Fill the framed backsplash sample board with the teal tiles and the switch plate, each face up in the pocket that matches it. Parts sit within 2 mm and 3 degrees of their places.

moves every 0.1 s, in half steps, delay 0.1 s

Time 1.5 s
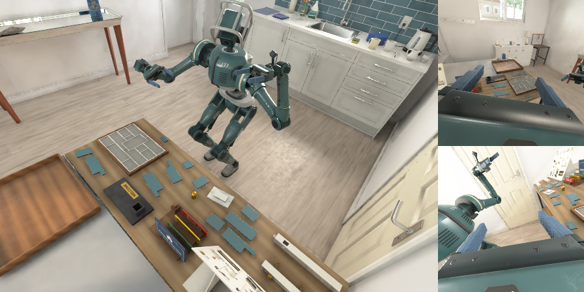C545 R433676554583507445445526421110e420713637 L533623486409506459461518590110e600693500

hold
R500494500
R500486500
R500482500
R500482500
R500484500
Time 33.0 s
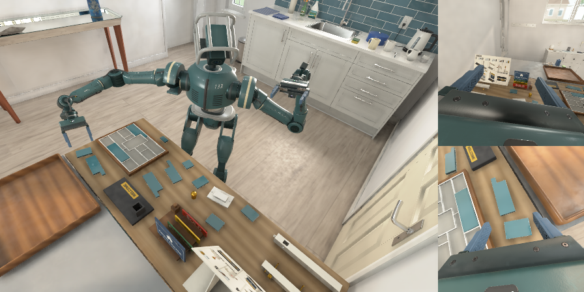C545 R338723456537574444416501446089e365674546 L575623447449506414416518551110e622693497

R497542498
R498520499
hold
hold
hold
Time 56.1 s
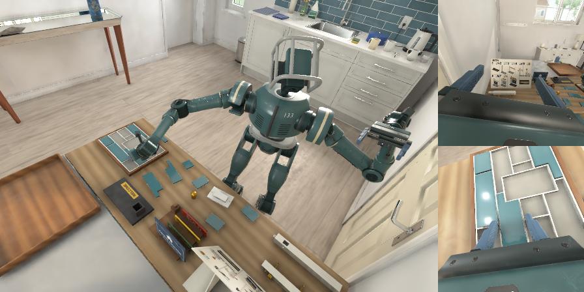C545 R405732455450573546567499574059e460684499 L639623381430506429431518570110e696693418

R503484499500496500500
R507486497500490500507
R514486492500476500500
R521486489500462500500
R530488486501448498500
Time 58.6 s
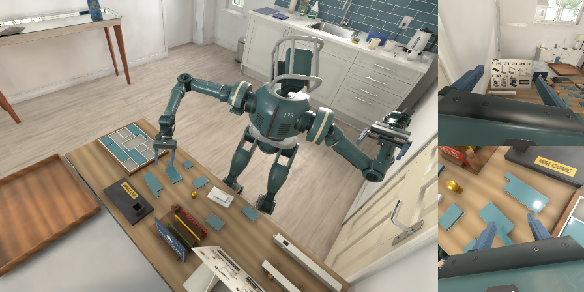C545 R448727435504577436400500493066e463669542 L639623381430506429431518570110e696693418

R543514484500436500500
R538514488500444500500
R531514491502454501500e489514460
R520512494502468501500
R510510495500482500500
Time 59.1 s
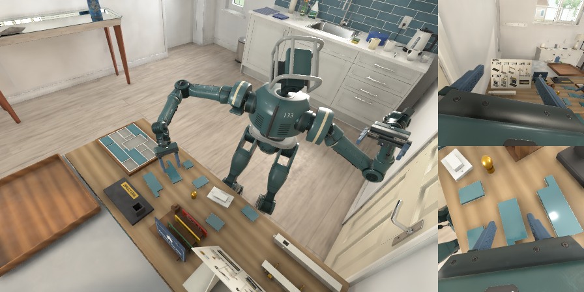C545 R457731431534578447415500447066e460674533 L639623381430506429431518570110e696693418

R506510499500492500500
hold
R500502500
hold
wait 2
R497506498
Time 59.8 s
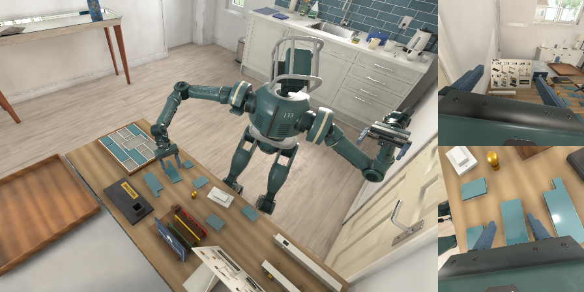C545 R458732431537577448418500442066e459675530 L639623381430506429431518570110e696693418

R496512495500502500500
R498516496
R498514499
R498510499
R498506499
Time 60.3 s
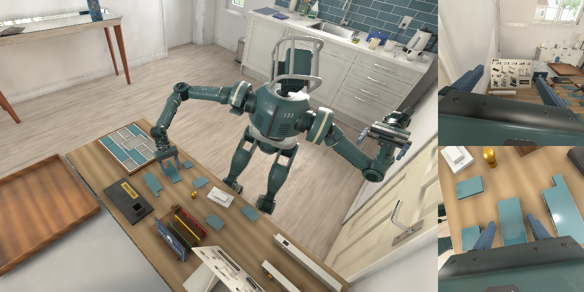C545 R458735430536577448418500443066e459676529 L639623381430506429431518570110e696693418

R500502500
hold
R500500500500500500474
hold
hold
hold
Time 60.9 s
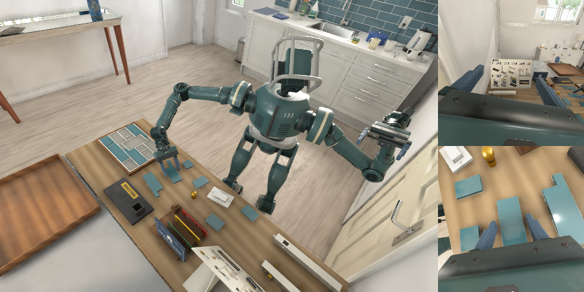C545 R458736430536577448418500443057e459677529 L639623381430506429431518570110e696693418

hold
hold
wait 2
R500486500
R500472500500502500500
R496464502500506500500
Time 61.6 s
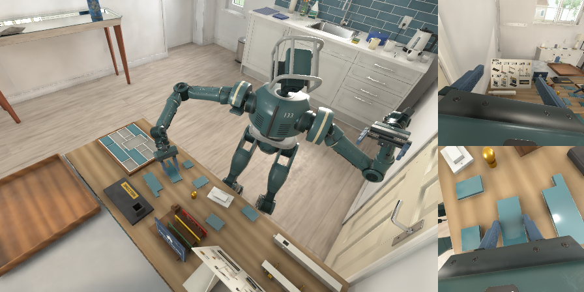C545 R458734430536577448418500443049e459676529 L639623381430506429431518570110e696693418

R489466507500510500500
R474470515500524500500
R460472523500538500500
R446474530500550500500
R439476535500558500500
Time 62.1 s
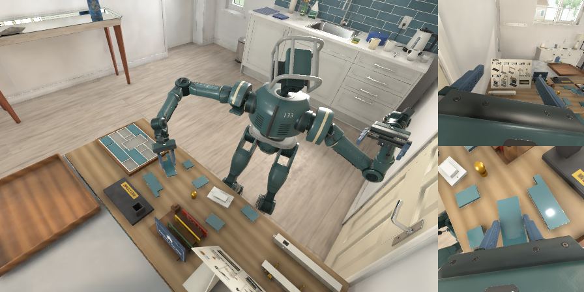C545 R451726434524578442408500462049e460672535 L639623381430506429431518570110e696693418

R436482536500562500500
R435484537498562499500
R433490536498562499500
R435494537500562500500
R434496539500564500500
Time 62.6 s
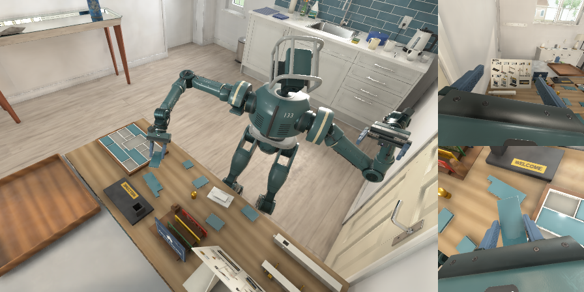C545 R434722444490577438401500516049e465666547 L639623381430506429431518570110e696693418

R434496539498564499500
R435500540499564497500
R434500542501564498500
R433500541500564500500
R435498540500564500500
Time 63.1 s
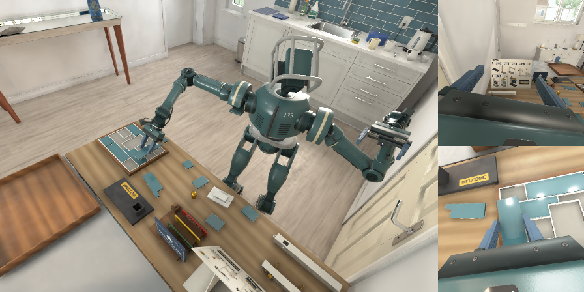C545 R417722454458578453426500567049e466664549 L639623381430506429431518570110e696693418

R435500540500564500500
R435500540500564500500
R434500542500564500500
R436500543500564500500
R438502544500564500500
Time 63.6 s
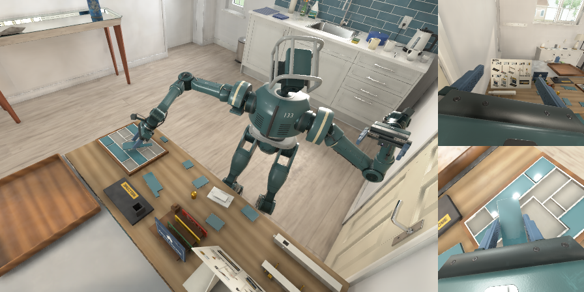C545 R400722465439578484475500597049e463668543 L639623381430506429431518570110e696693418

R439506542500562500500
R439508542500562500500e484522446
R439512542500564500500e484520434
R438512539499562502500
R441514539500560500500
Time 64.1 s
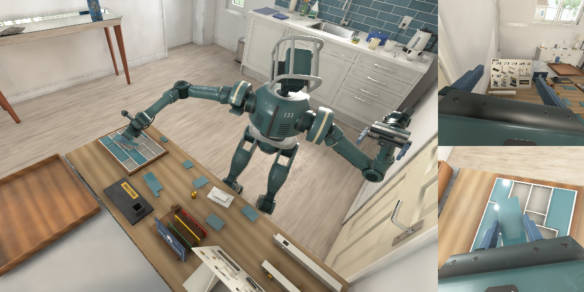C545 R384724477440578520532500595049e459674530 L639623381430506429431518570110e696693418

R449514534500554500500
R458514530502546501500
R471512520502530501500
R484510511500516500500
R492506505
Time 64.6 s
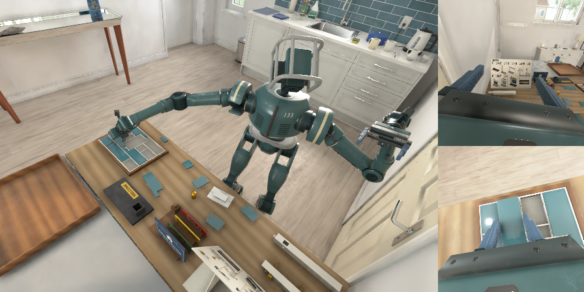C545 R373727484453578542566500575049e458679509 L639623381430506429431518570110e696693418

R497504501
R500502500500500500500
hold
hold
R502504501502500501500
R503510499
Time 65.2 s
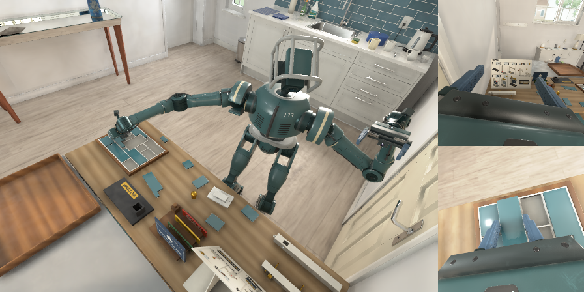C545 R373728485453578542567500574049e458679507 L639623381430506429431518570110e696693418

R502512501
R500510500
R500506500
hold
hold
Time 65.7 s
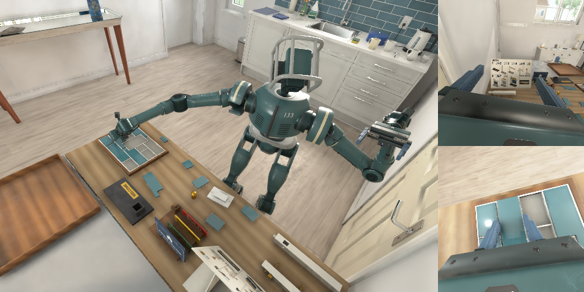C545 R373731485453577543567500574049e458680506 L639623381430506429431518570110e696693418

hold
R500500500500500500510
R500500500500500500506
hold
hold
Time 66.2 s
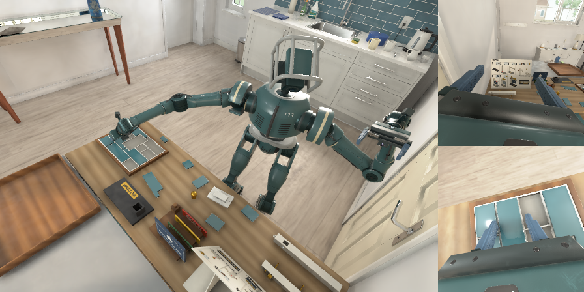C545 R373731485453577543567500574055e458680507 L639623381430506429431518570110e696693418

hold
hold
R500474500
R501448498
R504440498
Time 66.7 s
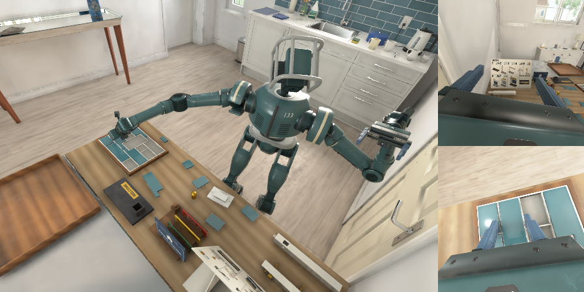C545 R373727485453577543567500574055e458679507 L639623381430506429431518570110e696693418

R510454492500496500534
R527470479500490500500
R546484463500484500500
R570494444501476498500
R586500429501470498500
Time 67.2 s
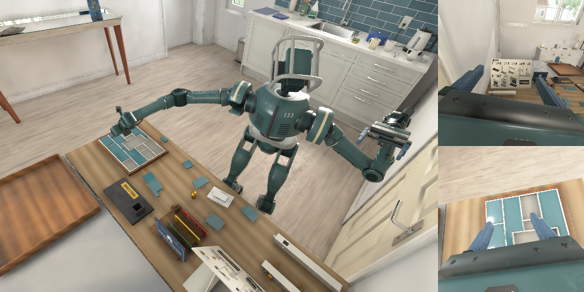C545 R380718479449577538561500580083e457676513 L639623381430506429431518570110e696693418

R597502419499468497500
R601502416498466499500
R601500416499466497500
R605500414499466497500
R602502415499466497500
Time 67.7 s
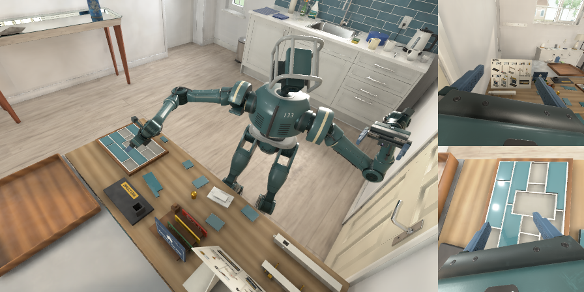C545 R405718457441578522534500594089e458677518 L639623381430506429431518570110e696693418

R602502415499466497500e499504467
R602502415499464497500e500504458
R601500416500466500500e502510454
R603502416500464500500e505512447
R602500415499464497500
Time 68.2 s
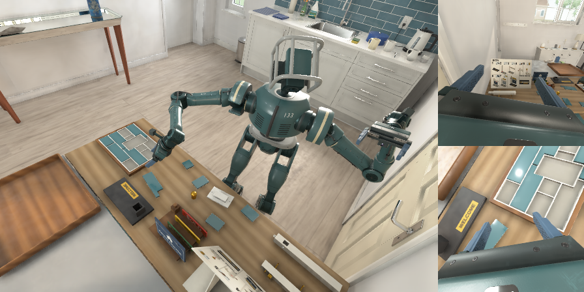C545 R432718435438578502503500600089e458679510 L639623381430506429431518570110e696693418

R602500415499466497500
R602500415501466498500
R605500414501464498500
R603500416501464498500
R601500416498466499500
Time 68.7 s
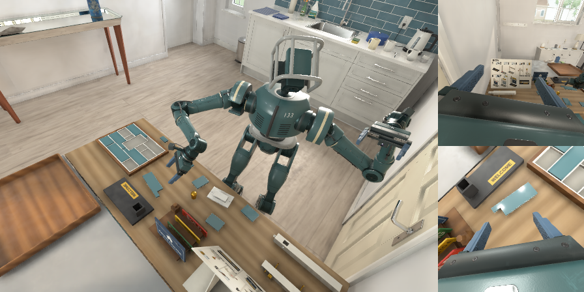C545 R458718413442580483472499596089e461682492 L639623381430506429431518570110e696693418

R602500415498466499500
R605500414499464497500e535496423
R602500417501466498500e542498425
R605500417501464498500e548502426
R602500417500464500500e549498432
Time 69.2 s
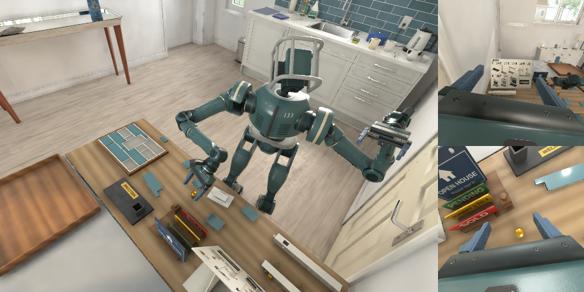C545 R485719390451580467444500583089e470683472 L639623381430506429431518570110e696693418

R600500418500466500500
R597504423501468498500
R582516435499472497500
R561532451498480499500
R535546470498488499500
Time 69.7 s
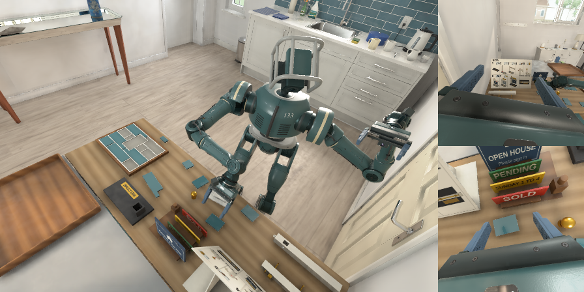C545 R509721371462581455423500564089e483683456 L639623381430506429431518570110e697693418

R518554485500494500500
R505546496
R501534498500498500500
R498518499
hold
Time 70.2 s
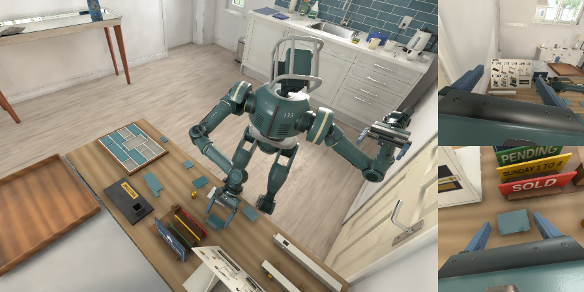C545 R513732368464581453420500560089e488688454 L639623381430506429431518570110e696693418

R499500502
hold
hold
R498502496
R493504493
R492508490
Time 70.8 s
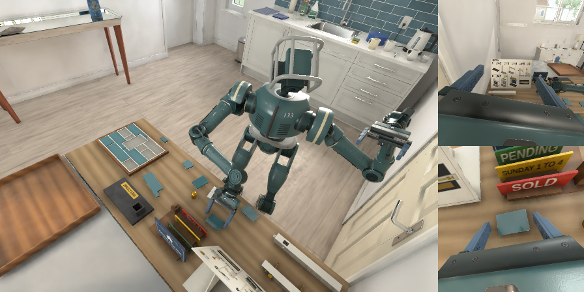C545 R512732367464581453420500560089e488689454 L639623381430506429431518570110e696693418

R494512491
R498516496
R500514500
R500510500
R500506500
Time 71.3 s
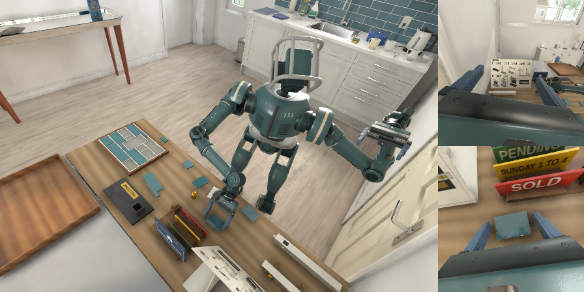C545 R511735366464581453420500560089e488690454 L639623381430506429431518570110e696693418

R500504500
hold
R500500500500502500474
hold
hold
